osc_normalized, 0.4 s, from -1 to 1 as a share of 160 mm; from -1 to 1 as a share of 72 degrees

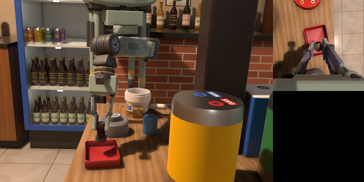R 957 -243 99, 37 -12 -92, -31 -95 0, 22. Camera 1733 -359 427, -93 27 -27, 27 96 3

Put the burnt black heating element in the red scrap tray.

[-0.019, 0.019, -0.119, 0.000, 0.000, 0.000, 0.76]
